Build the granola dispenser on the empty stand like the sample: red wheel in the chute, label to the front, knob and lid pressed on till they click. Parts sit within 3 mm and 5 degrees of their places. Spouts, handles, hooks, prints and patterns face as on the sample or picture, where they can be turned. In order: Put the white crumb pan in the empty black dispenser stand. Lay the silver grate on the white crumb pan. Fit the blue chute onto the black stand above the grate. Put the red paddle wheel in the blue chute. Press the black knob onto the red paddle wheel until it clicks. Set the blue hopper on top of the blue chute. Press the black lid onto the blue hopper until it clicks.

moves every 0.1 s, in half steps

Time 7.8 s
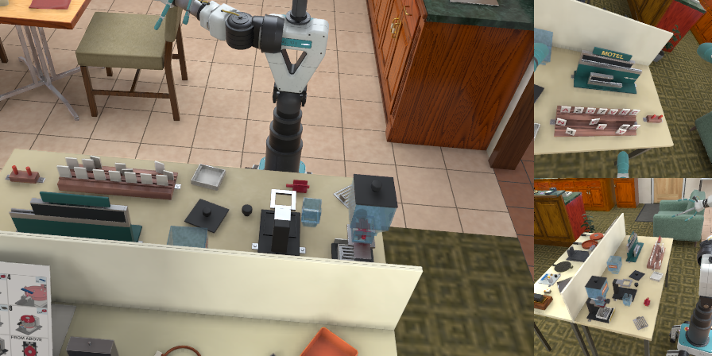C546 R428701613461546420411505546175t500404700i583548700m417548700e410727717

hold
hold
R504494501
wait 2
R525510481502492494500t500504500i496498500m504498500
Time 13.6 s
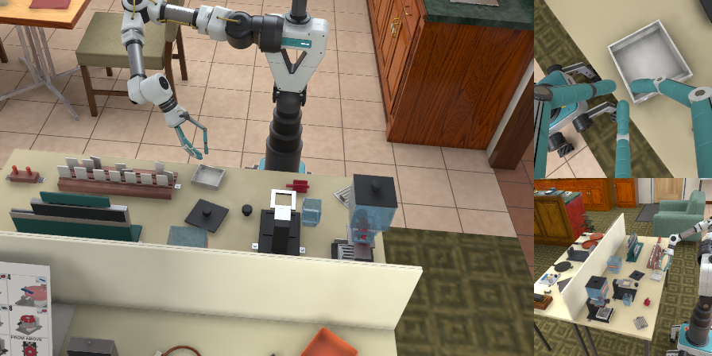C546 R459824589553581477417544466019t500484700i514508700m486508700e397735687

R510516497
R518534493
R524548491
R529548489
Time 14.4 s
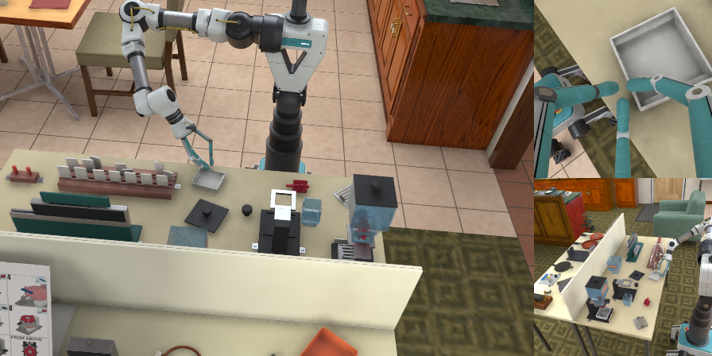C546 R465835586553581476417544466011t500489700i513503699m490506700e395741679

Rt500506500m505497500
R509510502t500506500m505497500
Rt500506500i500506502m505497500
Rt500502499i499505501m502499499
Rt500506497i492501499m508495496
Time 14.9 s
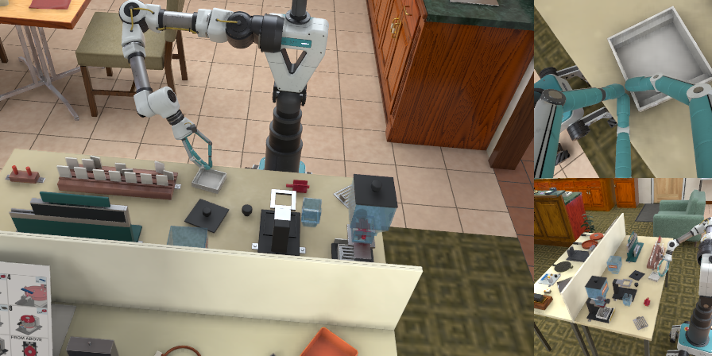C546 R465836586553581476417544466004t500495700i513502697m494504700e395741679

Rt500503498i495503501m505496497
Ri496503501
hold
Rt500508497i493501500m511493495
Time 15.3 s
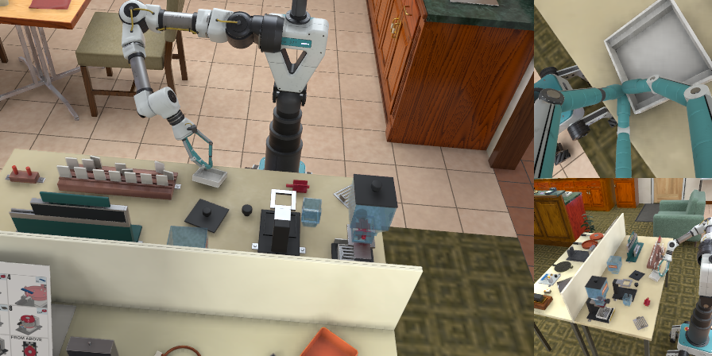C546 R465836586553581476417544466000t500496699i509500696m495504699e395741678

Rt500514494i485497496m518489491
R506490502t500515493i484496495m519488490
R507470500t500515494m520488490
R526452489500498500500
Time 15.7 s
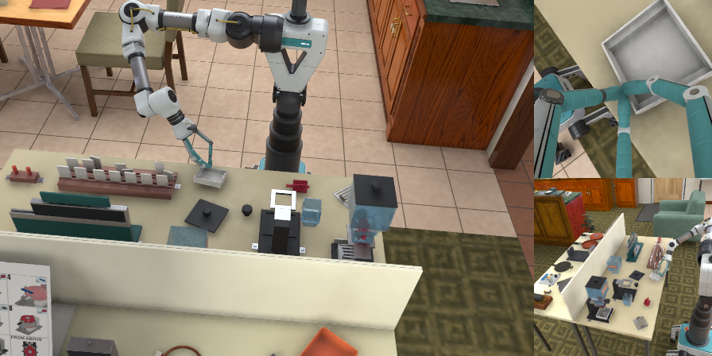C546 R466835586553581476417544466000t500498698i508500696m496505699e395741679

R559444469498494499500t500511496i488497496m516488492
R592450449497490498500t500508497i491498497m513489494
R611458434498486496500
R617464426498486499500t500506498i493500498m510490495e505560375
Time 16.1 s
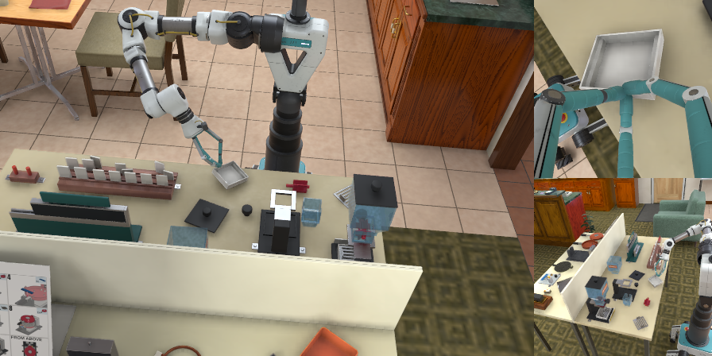C546 R478827579555581478419545461000t500498698i508501697m498506699e394746669

R618466422497484500500t500498502i501505503m497497501e515558363
R616470418498484503500t500499502i499503503e525550353
R617472416499484502500i498502502e537546350
R619480417500484503500i496498500m500498499e548540348
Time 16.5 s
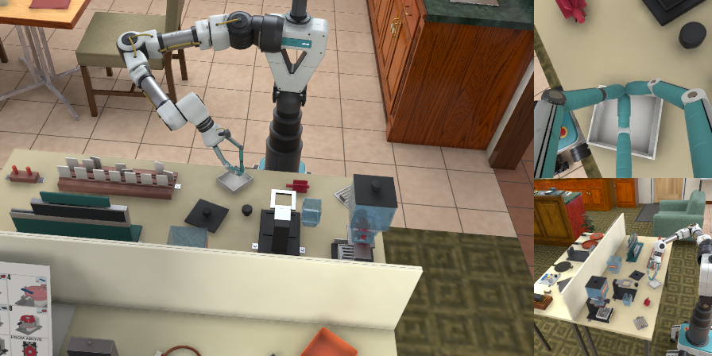C546 R497822566557581483423544454001t500496700i508504700m494505700e398756644

R622488420503484502500t500502499i495497499e560536349
R601498437503488502500t500503499i497499499m503497499
R564500463t500506497i494497497m507495497
hold
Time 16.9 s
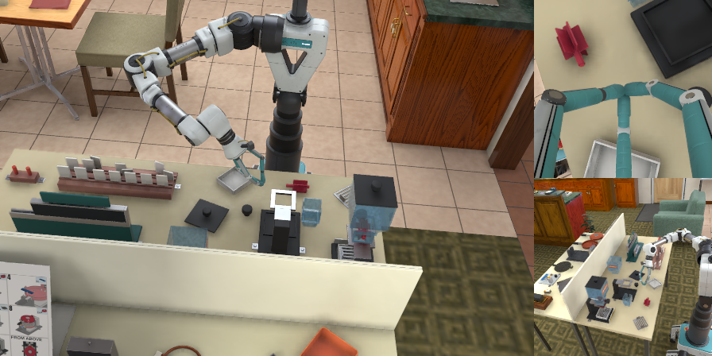C546 R514821554557582489426544449000t500496700i506504700m495504700e407761622

Rt500506498
Ri495497498
hold
R499498502500498500500t500505498m505495498
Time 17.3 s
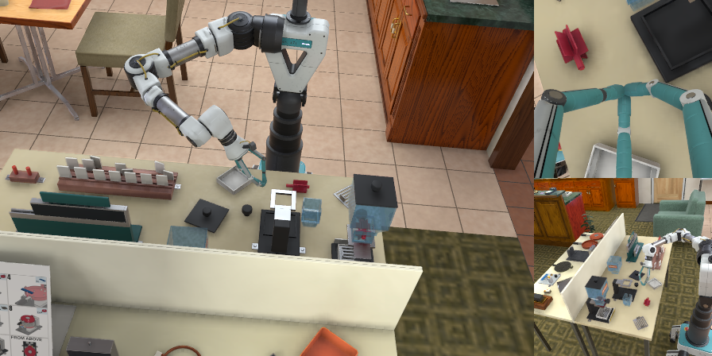C546 R515821554557582489426544449000t500496700i506504699m495505700e408761622

R491496506500494500500t500499499i499500499m500498499
R480496510500486500500t500491500i505503500m494502500
R465498516500478500500t500488500i507504500m491504500
R451500521500470500500
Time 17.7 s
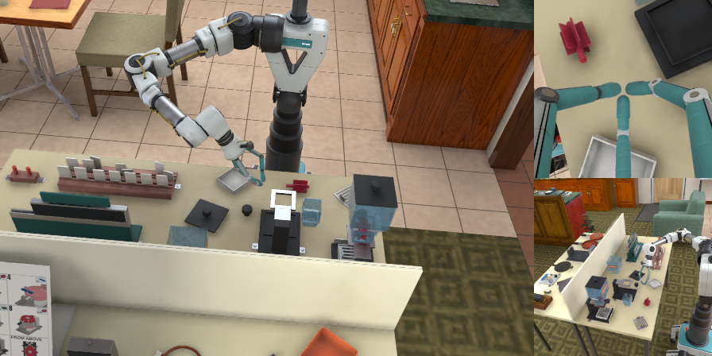C546 R512821555557582492430544444010t500488700i510506699m490506700e407761623

R439504524500462500500m496502500
R431504525500458500500
R427504527500456500500i501500500
R425504528500454500500
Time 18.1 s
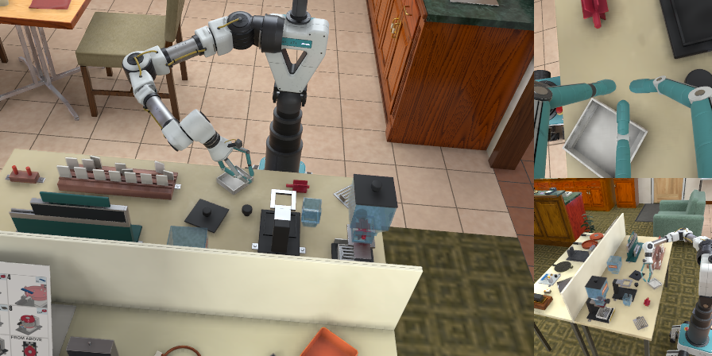C546 R500822560558581505444544430019t500484700i513508699m487508700e405761627

R427504530500454500500
R427504530500454500500
R427504527500454500500
R428504528500454500500e500492497
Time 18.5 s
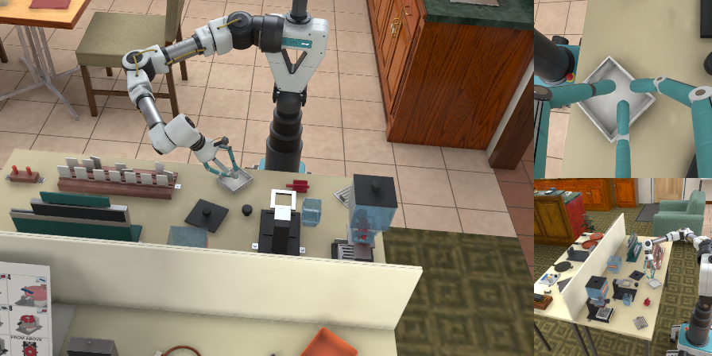C546 R487823566555581520465544417019t500484700i514508699m487508700e404761629

R428504528500454503500
R435506529500458503500
R454514528500464503500
R473518525500474500500
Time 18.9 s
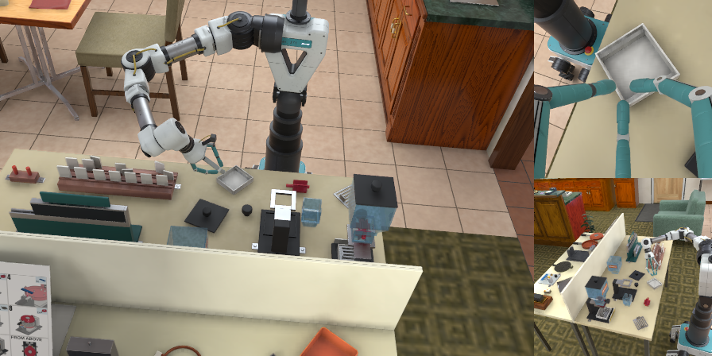C546 R475825571548581533486544411019t500484700i514508699m487508700e404760628

R491514516
R498506509
hold
hold
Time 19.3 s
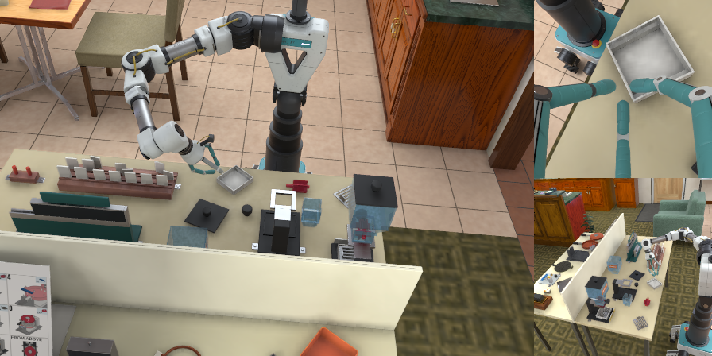C546 R474827573546581536492544411019t500484700i514508699m487508700e404760628

R511514509
R521528516500500503500
R529540522
R529542522
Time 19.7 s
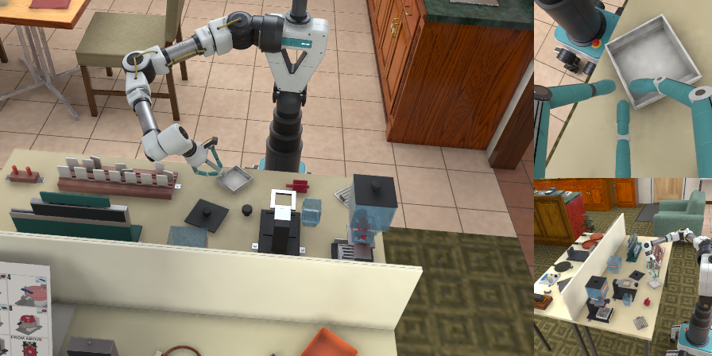C546 R477831575545582536491544411019t500484700i514508699m487508700e405762628

R525538519
R522532517
R514518511
R508508506
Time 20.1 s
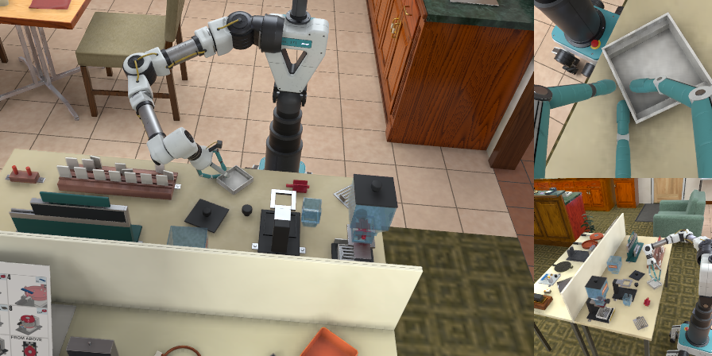C546 R480837578545582536491544411019t500484700i514508699m487508700e405764629

hold
Rt500503500i498499500m503498500
Rt500505500i496498500m505497500
Rt500505500i496498500
Rt500505500i496498500m505497500
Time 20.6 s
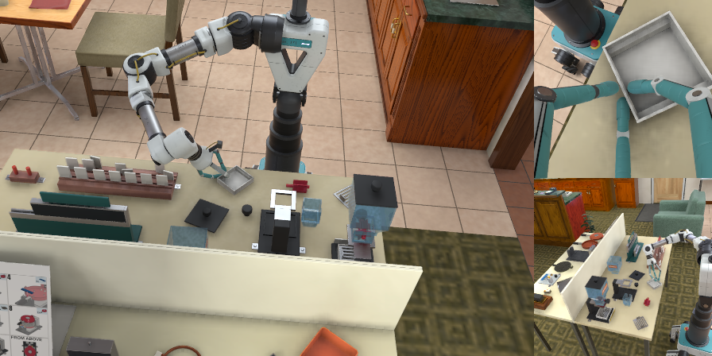C546 R480837578545582536491544411010t500489700i511506699m491506700e405764629

Rt500505500i496498500m505497500
Rt500505500i496498500m505497500
Rt500505500i499500500m505497500
Rt500502499i496498498m505498498
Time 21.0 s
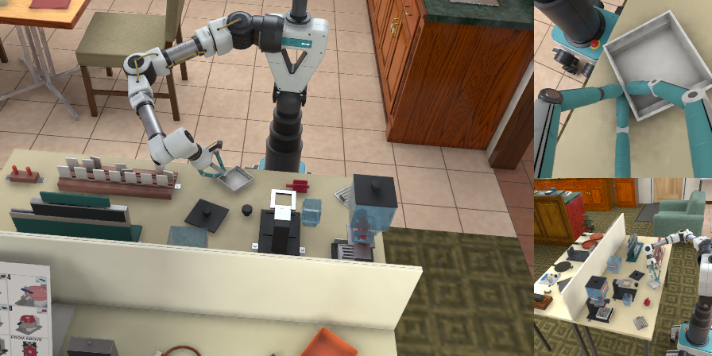C546 R480837578545582536491544411003t500494700i509505700m494503701e405764629

Rt500508496i488493495m512494494
Rt500514494i480489491m519489490
Rt500515493i479488490m521488489
Rt500515494
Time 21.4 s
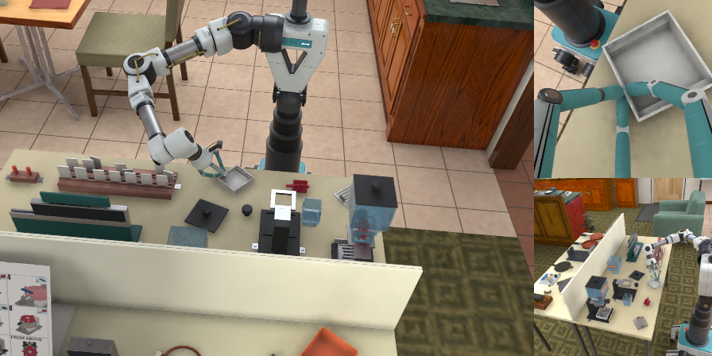C546 R480837578545582536491544411000t500496698i507504699m496502699e405764629

Ri479488490
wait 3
R502478501
R507458500500502500500
R524440495497514500500
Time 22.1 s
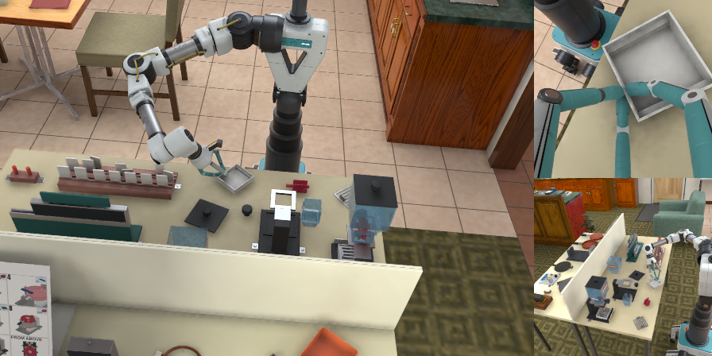C546 R480834577545582536491544411000t500496698i507504699m495502699e405764629

R546436490499526502500
R563440480499536502500
R576450470499542502500e499488494
R583462458499544502500e506492482
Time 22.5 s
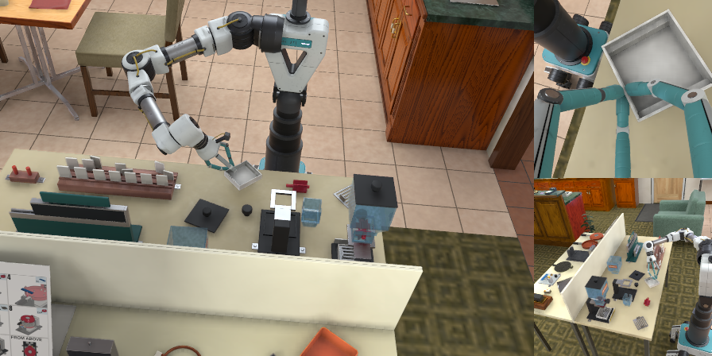C546 R489825574550583527475543413000t500496698i507504699m495502699e404761629

R587468446499546502500e513496470
R590474435500546500500e520500457
R592478429500546500500e526504449
R590484428500546500500
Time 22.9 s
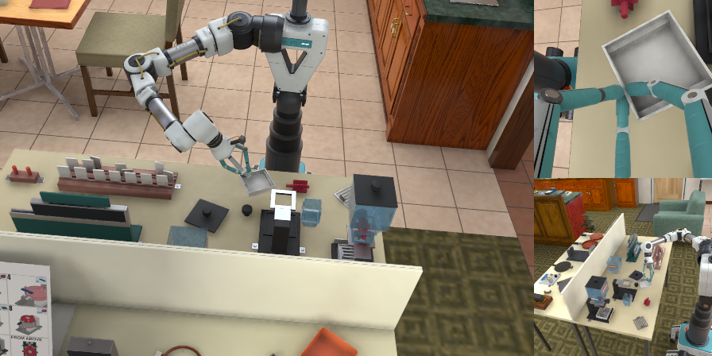C546 R504821563554583513453543423000t500496698i507504699m496502699e408761622

R588490434498546499500
R583498448498546499500
R576508460498546499500
R566520463498544499500
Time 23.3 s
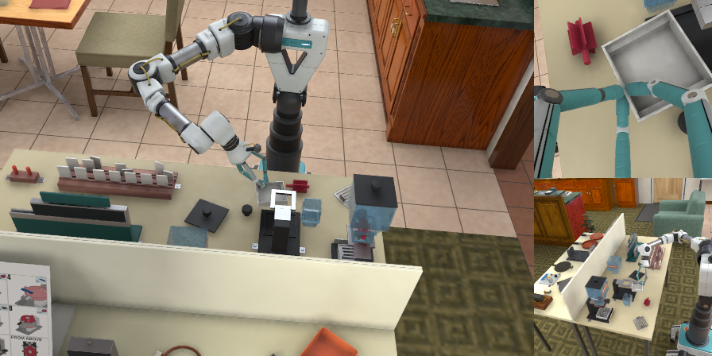C546 R517820552556583498434543438000t500496698i507504699m496502699e413762614

R556530457498538499500
R536534447498526499500
R517532442500514500500
R503522457
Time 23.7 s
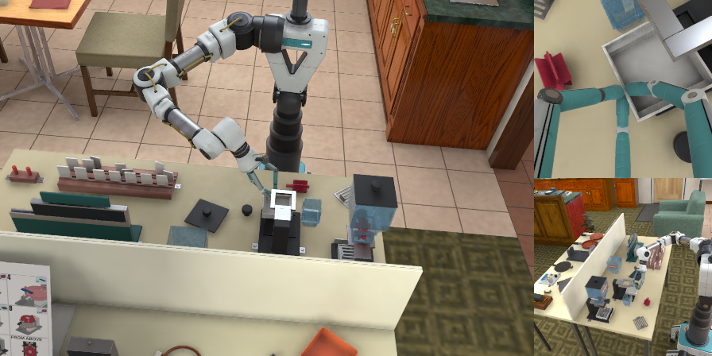C546 R524826542555583489425543450000t500496698i507504699m495502699e417765609

R500510477
hold
hold
hold
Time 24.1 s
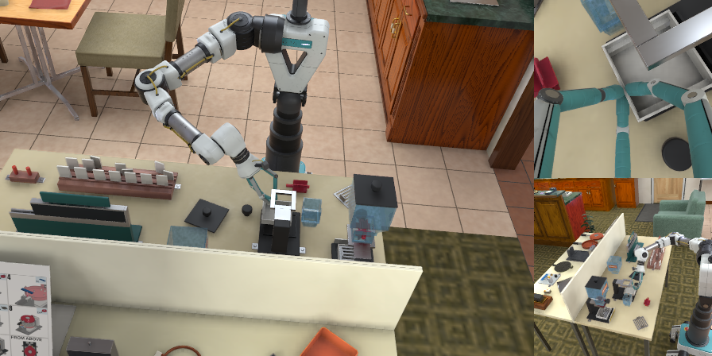C546 R524827539555583488424543451000t500496698i507504699m495502699e418765607

R510500490497500500500
R516506479
R520512470497500500500
R519518472497500500500
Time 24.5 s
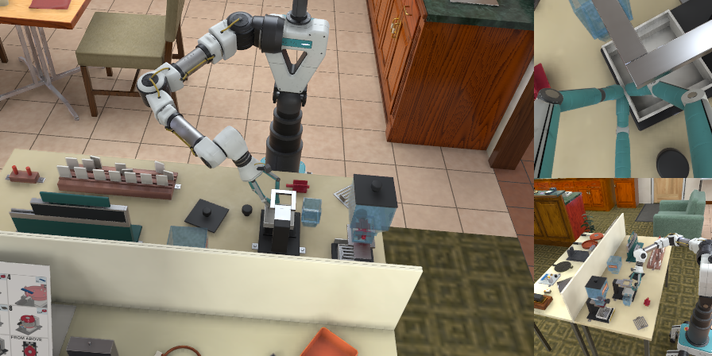C546 R526829536555583488424543450000t500496698i507504699m495502699e420766605

R515520481
R510522490
R505522496
R503520500
